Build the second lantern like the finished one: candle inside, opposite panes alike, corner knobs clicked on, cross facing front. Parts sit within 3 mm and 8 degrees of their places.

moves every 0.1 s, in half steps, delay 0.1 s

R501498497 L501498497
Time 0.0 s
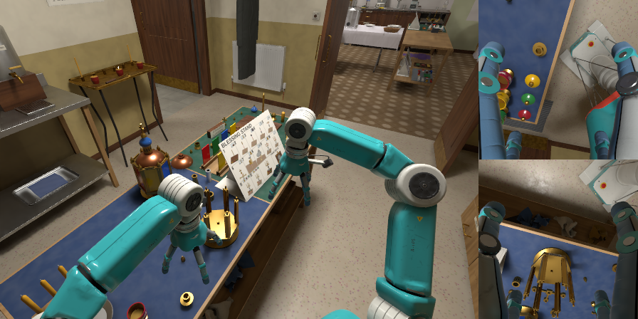C538 R539630385500600500414500449126t500427623i572500623m500572623r428500623e601598352 L472642337500600501586500551126t500573623i573500623m500427623r427500623e435604277

R501492497 L501494497
R501482497e503496507 L501482497e492500507
R501470497e505486513 L503468497e490494512
R503460497e506474510 L501460497e491484510
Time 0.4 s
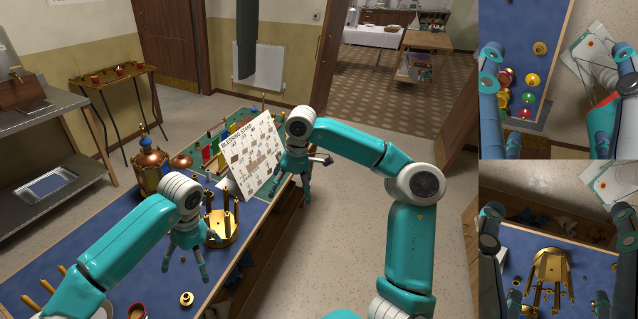C538 R539628385500600500414500449126t500427623i572500623m500572623r428500623e601598353 L472640337500600501586500551126t500573623i573500623m500427623r427500623e434604278

R503450497e501468508 L501452497e497476508
R501442497e496466506 L501444497e501472508
R502446499e496466506 L501446497501500502500e502470506
R501454497e500466504 L502452499e501468504
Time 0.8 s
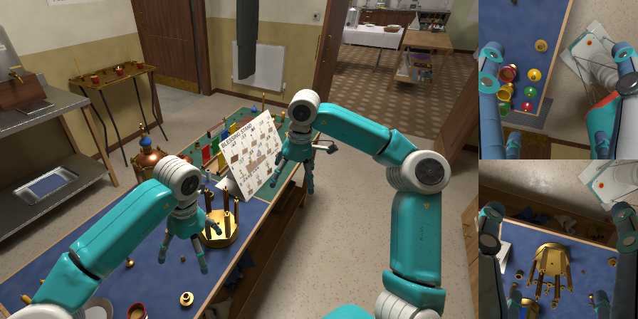C538 R540617385500600500414500449126t500427623i572500623m500572623r428500623e601591355 L473629337500600501586500551126t500573623i573500623m500427623r427500623e434599280

R501456497503500501500e501464502 L502456499e501468504
R499456498e499466503 L501458497e499470503
R500456500500500500500e497466503 L499456498e501470502
R500460500e497466503 L500460500e499468503
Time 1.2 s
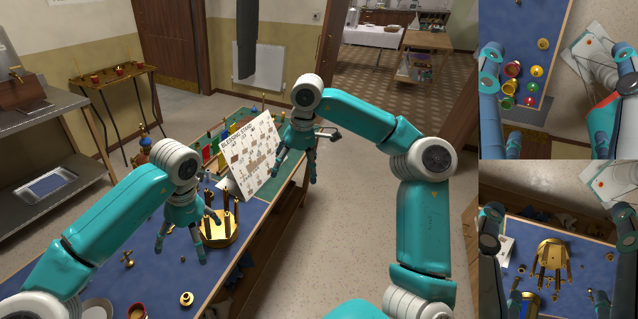C538 R540608385499600501414500449126t500427623i572500623m500572623r428500623e601583355 L473620337499600501586500551126t500573623i573500623m500427623r427500623e434592280

R502458499e500466504 L502458499e501468502
R501458497e500466504 L501458497e501468502
R499456498e498466505 L501456497e501468504
R499458498e498466505 L500460500e500470504
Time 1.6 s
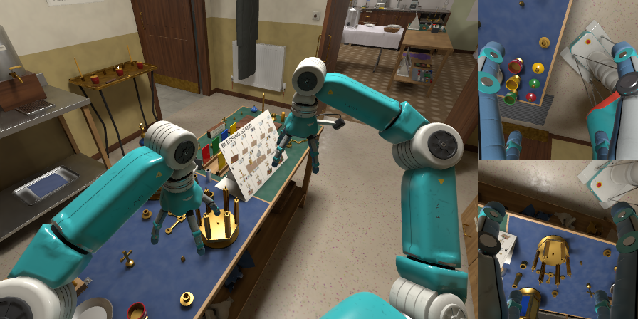C538 R540598385500600500414500449126t500427623i572500623m500572623r428500623e600574357 L473610337499600501586500551126t500573623i573500623m500427623r427500623e434583281

R500458500e498466505 L500458500499500498500e500470504
R502460499e498470507 L500460500e500470504
R502466499e502472510 L502466499e496474506
R502478499e504480511 L501476497e494482507
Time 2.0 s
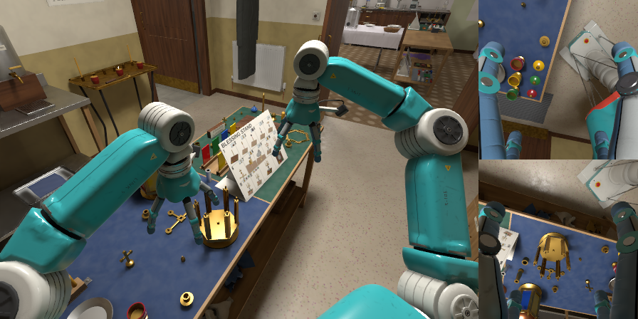C538 R539591385500600500414500449126t500427623i572500623m500572623r428500623e600569357 L472603337500600501586499551126t500573623i573500623m500427623r427500623e434578282

Re502496510 Le496496506
hold
hold
R499494498500500500500
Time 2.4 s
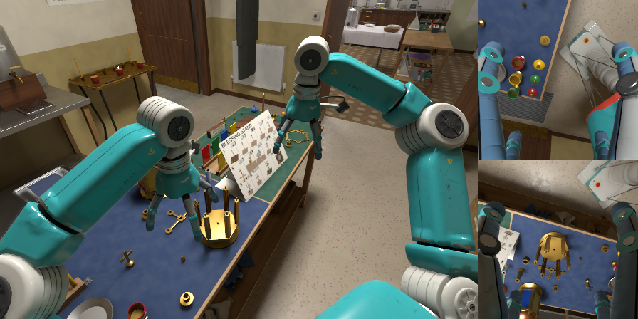C538 R539590385500600500414500449126t500427623i572500623m500572623r428500623e600567359 L472601337500600501586500551126t500573623i573500623m500427623r427500623e433577283

R500494496 L501496497
hold
B500500502
B500500506
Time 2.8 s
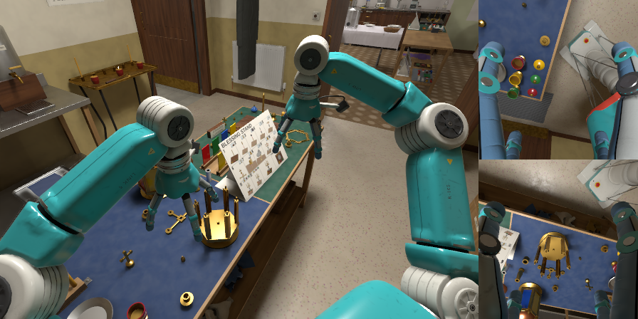C538 R539589385500600500414500449126t500427623i572500623m500572623r428500623e600567359 L472601337500600501586500551126t500573623i573500623m500427623r427500623e434577283

B499500512
B499500518
B499501523
R499496498 B498502527
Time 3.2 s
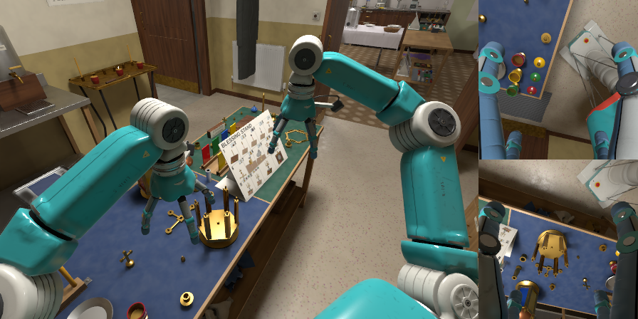C538 R535589385500600500416500446126t500427623i572500623m500572623r428500623e598567361 L470601335500600501584500554126t500573623i573500623m500427623r427500623e433577280

B498503531
B498504536
R499498498 B498505539
B498506544
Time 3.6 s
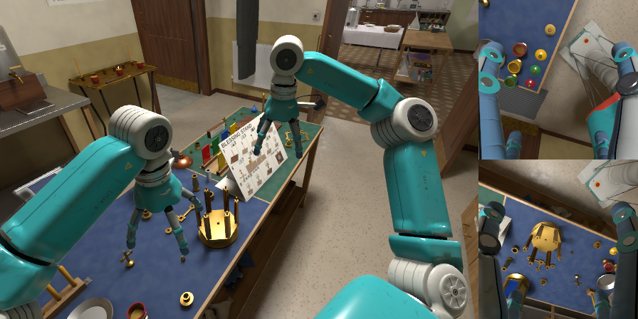C538 R523589384500600500422500437126t500427623i572500623m500572623r428500623e586567367 L464601327500600501578500563126t500573623i573500623m500427623r427500623e433577268

L499498498 B498507548
B497509551
B496510554
L502496499 B495512559
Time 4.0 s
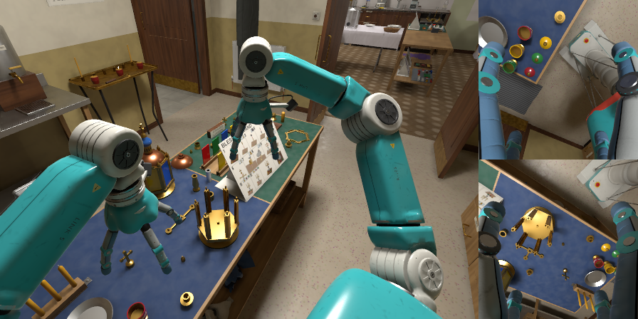C538 R508589381500600500431500428126t500427623i572500623m500572623r428500623e575567372 L456601317500600501569499572126t500573623i573500623m500427623r427500623e433577256

B494515562
R497498499 B494516567
B494519571
L499498498 B494521573
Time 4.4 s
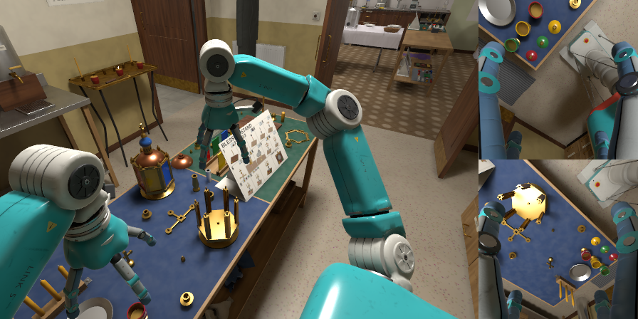C538 R485589373500600500447500415126t500427623i572500623m500572623r428500623e550567378 L448601299500600501553499585126t500573623i573500623m500427623r427500623e438577233

B493523576
B493526580
B494529585
R499498498 B496531589
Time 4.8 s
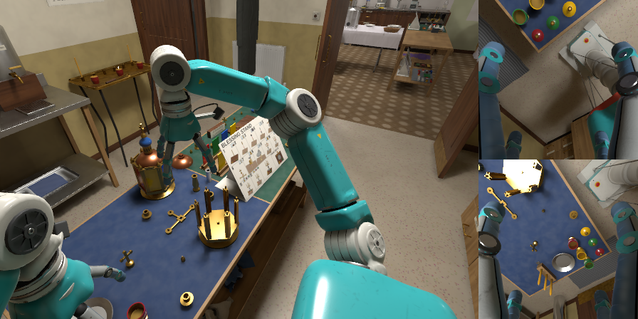C538 R464589360500600500466500406126t500427623i572500623m500572623r428500623e527567378 L444601280499600501533500594126t500573623i573500623m500427623r427500623e449577213

R497498497 L499498496 B497534590
B498536592
B499539594
B501542592
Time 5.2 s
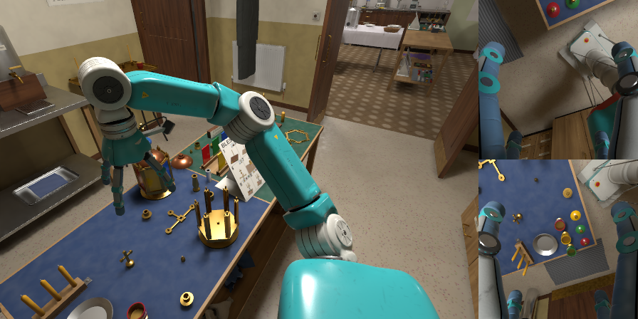C538 R443589337500600500492500400126t500427623i572500623m500572623r428500623e498567372 L444601255499600500508500600126t500573623i573500623m500427623r427500623e465577192

B502544586
B502547578
R503496501 B503551563
B502554564
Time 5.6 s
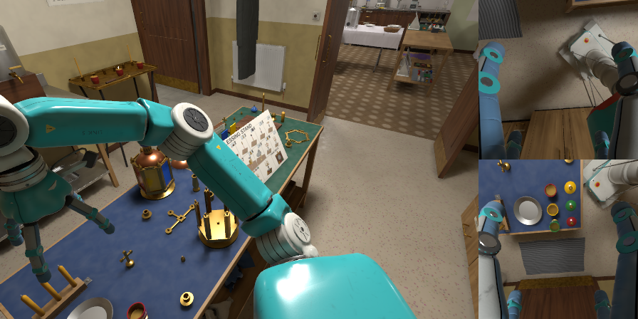C538 R424589307500600500521500402126t500427623i572500623m500572623r428500623e467567357 L449601229499600500479500598126t500573623i573500623m500427623r427500623e487577175

B501557567
B500559565
L500498500 B500562562
B500565561
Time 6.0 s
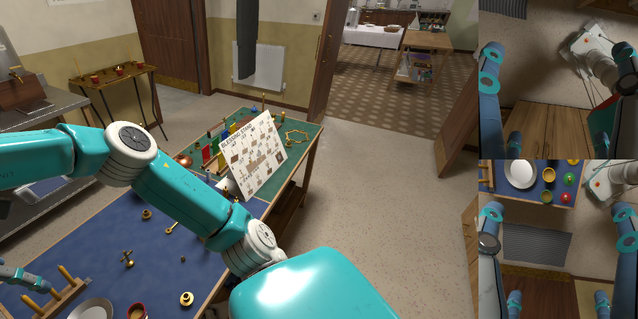C538 R414589276500600500545500411126t500427623i572500623m500572623r428500623e444567335 L458601207499600500454500589126t500573623i573500623m500427623r427500623e510577165

B499568559
R501498497 B498570559
B499573556
B499576552
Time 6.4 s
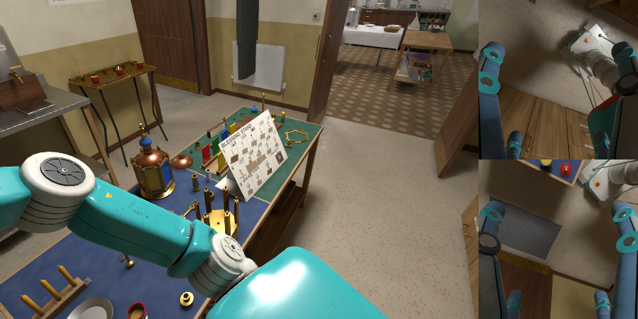C538 R412589247500600500565500424126t500427623i572500623m500572623r428500623e427567311 L472601189499600500435499576126t500573623i573500623m500427623r427500623e531577161

B498578552
B498581550
B498583546
B497586542
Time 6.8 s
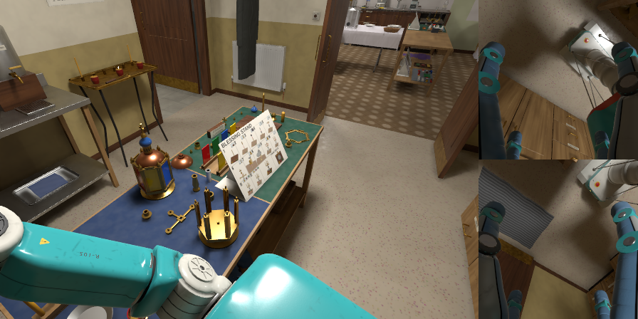C538 R416589220500600500580500439126t500427623i572500623m500572623r428500623e417567286 L486601176499600500420499560126t500573623i573500623m500427623r427500623e550577161

B497589540
B497591536
B496593533
R501498502 B496595529
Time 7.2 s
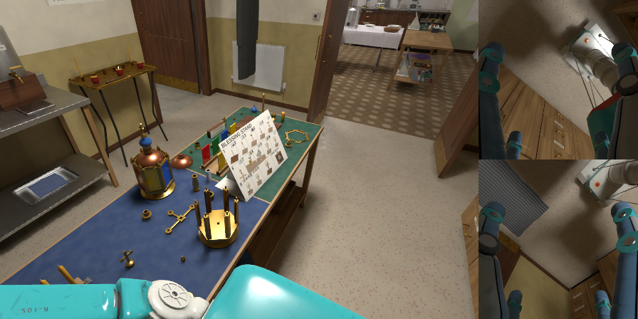C538 R422589201500600500588500452126t500427623i572500623m500572623r428500623e413567269 L498601169499600500412499547126t500573623i573500623m500427623r427500623e562577163

B497597526
B498599527
B496598548
L506494504 B499598560
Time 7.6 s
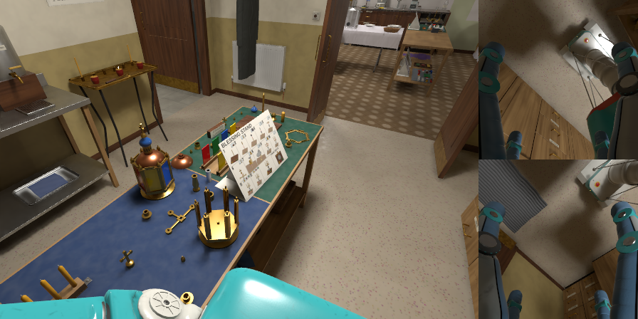C538 R425589196500600500591500458126t500427623i572500623m500572623r428500623e412567260 L503601169499600499409500542126t500573623i573500623m500427623r427500623e570577167

B503599558
B508599536
B510598506
L488494513 B509599492
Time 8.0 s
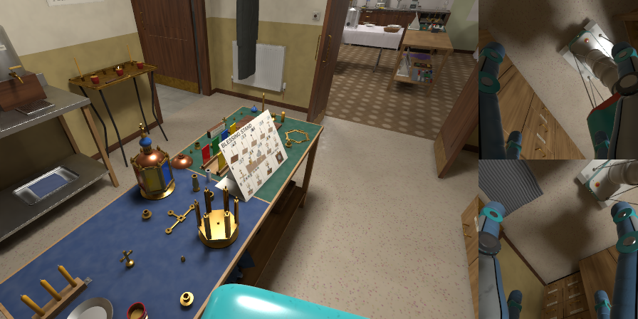C538 R439590175500600500597500474126t500427623i572500623m500572623r428500623e415567237 L520601161499600500403499526126t500573623i573500623m500427623r427500623e586577172

R499494513 B507600487
B505600484
hold
L492496507
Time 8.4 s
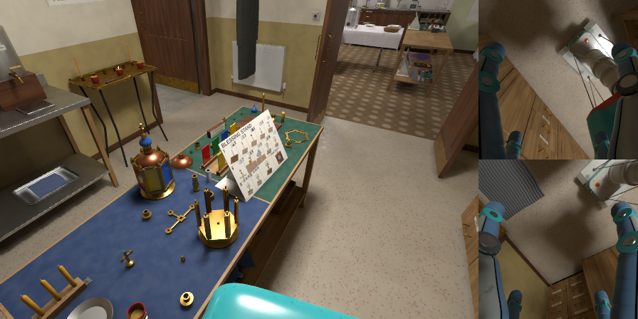C538 R434589181500600500595500468126t500427623i572500623m500572623r428500623e414567243 L514601162499600500405499532126t500573623i573500623m500427623r427500623e581577169

R507496502
hold
hold
hold
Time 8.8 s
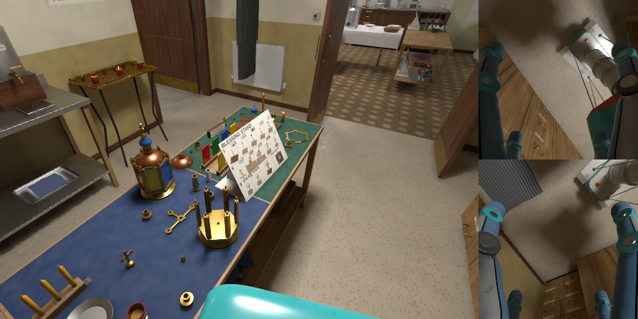C538 R441589173500600500597500476126t500427623i572500623m500572623r428500623e415567235 L523601161499600500403499524126t500573623i573500623m500427623r427500623e587577173

hold
hold
hold
hold
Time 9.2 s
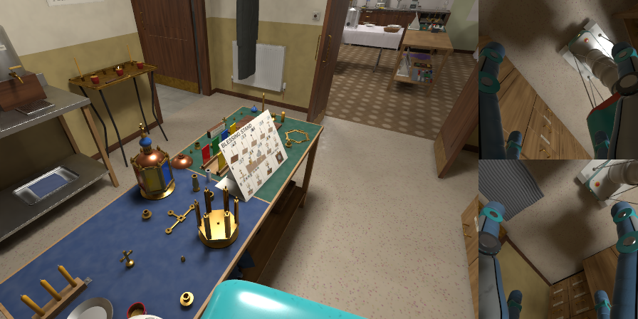C538 R434589183500600499595500468126t500427623i572500623m500572623r428500623e414566245 L514601164500600499405500532126t500573623i573500623m500427623r427500623e581577169

R502498495 L502500495 B500500498
B497501481
B493501471
B499501472
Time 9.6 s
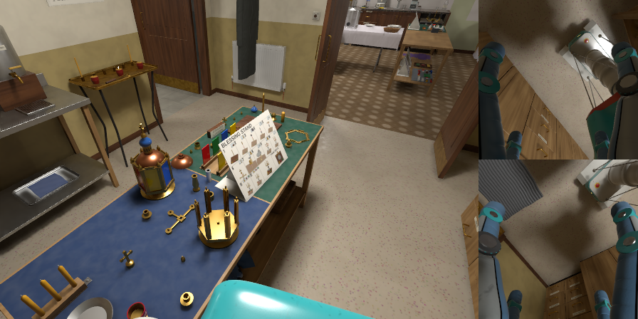C538 R435590185500600501595501468126t500427623i572500623m500572623r428500623e416567244 L515601164499600500405499532126t500573623i573500623m500427623r427500623e584577172

B501498497
B498498500
B492498499
B486498500
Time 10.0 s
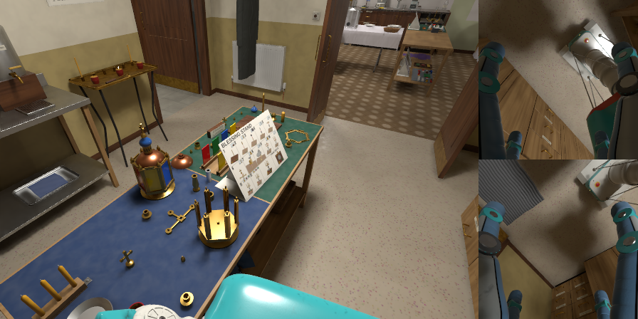C538 R433590189500600501593500464126t500427623i572500623m500572623r428500623e416567254 L513602167500600500406499535126t500573623i573500623m500427623r427500623e579577172

B481498501
B476498500
B471498498
B467498497
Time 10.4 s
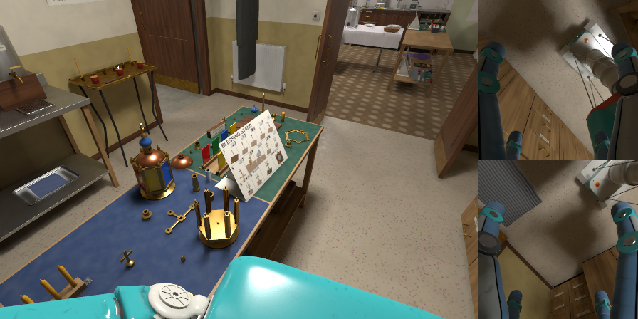C538 R437589199500600500593500464126t500427623i572500623m500572623r428500623e419567263 L516601177499600500406499535126t500573623i573500623m500427623r427500623e583577181

B462498495
B458498493
B454499491
B450499489
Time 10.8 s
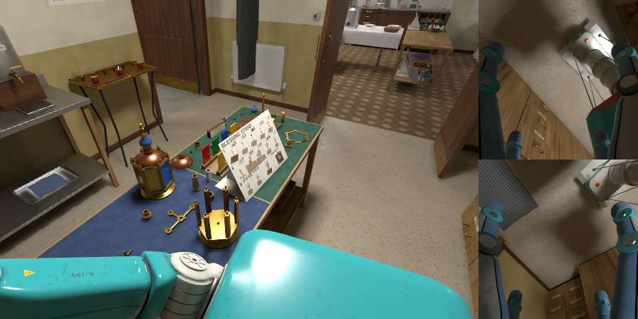C538 R443589217500600500593500464126t500427623i572500623m500572623r428500623e426566281 L522601194499600500407499536126t500573623i573500623m500427623r427500623e589577198

B447499489
B444499489
B440499487
B437499486
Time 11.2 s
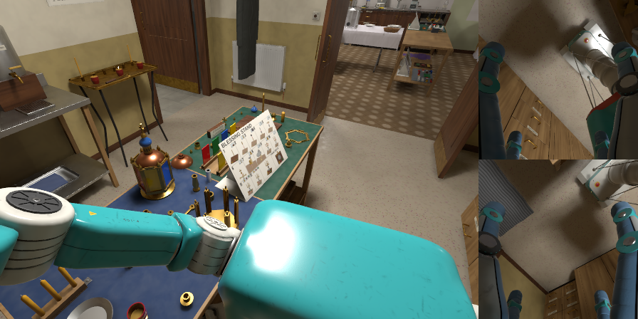C538 R450589238500600500593500463126t500427623i572500623m500572623r428500623e432566299 L529601214499600500407500537126t500573623i573500623m500427623r427500623e594576214

B435500485
B431500483
B430500483
B429501482
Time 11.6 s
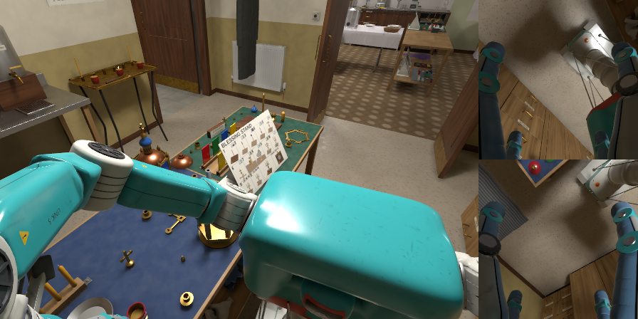C538 R460589267500600500592500461126t500427623i572500623m500572623r428500623e443566327 L538601242499600500408500538126t500573623i573500623m500427623r427500623e604576240

B428501482
B426501483
B425501482
B426502483
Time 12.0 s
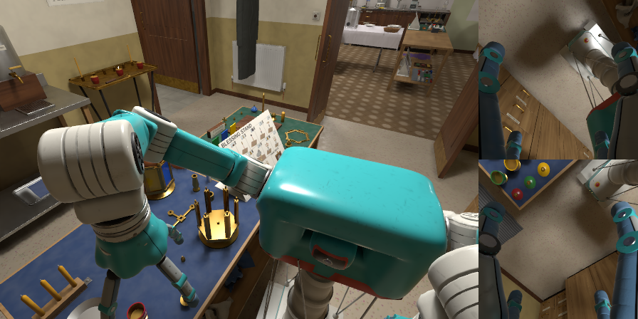C538 R472589303500600500591500459126t500427623i572500623m500572623r428500623e459566367 L550601276499600500409500541126t500573623i573500623m500427623r427500623e617577275

B425502482
B425502484
B426502484
B427502485
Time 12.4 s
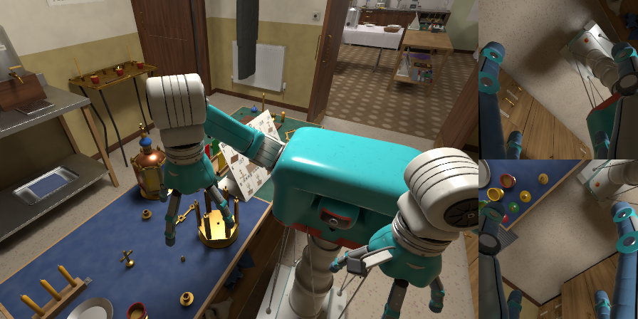C538 R483589331500600500590500456126t500427623i572500623m500572623r428500623e469567392 L560601302499600500410500543126t500573623i573500623m500427623r427500623e625577296

B428502486
B430502486
B431501486
B433501487
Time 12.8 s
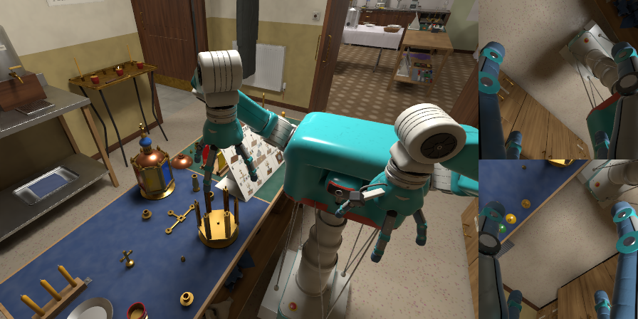C538 R497589365500600500589500454126t500427623i572500623m500572623r428500623e486567430 L573601334499600500411500546126t500573623i573500623m500427623r427500623e640577329

B436501487
B439501488
B441501488
B445501488
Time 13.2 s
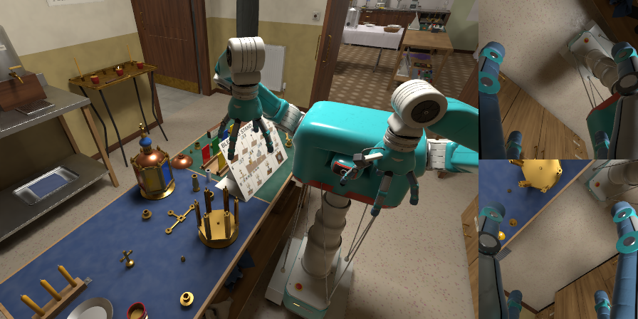C538 R508589390500600500588500452126t500427623i572500623m500572623r428500623e499567456 L584601358499600500412500547126t500573623i573500623m500427623r427500623e650577352

B449501489
B452501489
B456501490
B461501491
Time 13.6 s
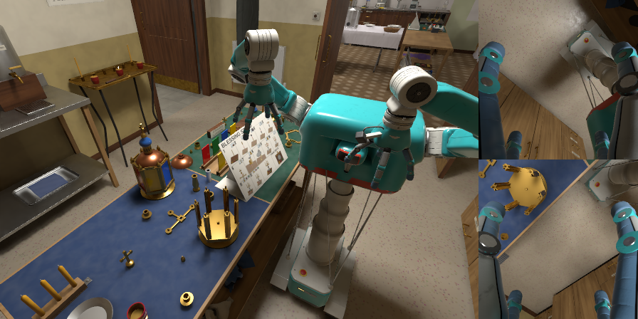C538 R517589411500600500587500451126t500427623i572500623m500572623r428500623e509567476 L593601377499600500413500549126t500573623i573500623m500427623r427500623e659577370

B465500491
B469500492
B474500492
B479500493
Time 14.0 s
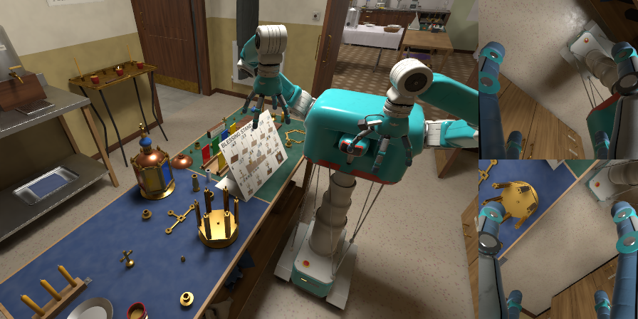C538 R524589424500600500587500450126t500427623i572500623m500572623r428500623e516567489 L599601389499600500413500550126t500573623i573500623m500427623r427500623e665577382

B483500493
B488500494
B494500496
hold
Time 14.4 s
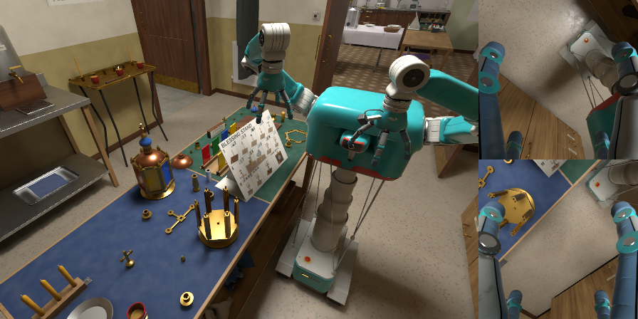C538 R526589429500600500586500449126t500427623i572500623m500572623r428500623e519567494 L600601394499600500414500551126t500573623i573500623m500427623r427500623e666577386

hold
hold
hold
hold
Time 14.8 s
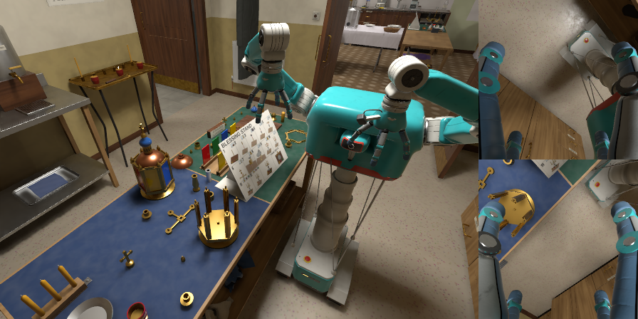C538 R526589430500600500586500449126t500427623i572500623m500572623r428500623e519567495 L600601394499600500414500551126t500573623i573500623m500427623r427500623e666577386

hold
R491508514t500502500i498500500m500498500r502500500e493500520
R481520533t500511500i489500500m500489500r511500500e486500542
R468532557500498500500t500512500i488500500m500488500r512500500e473512564
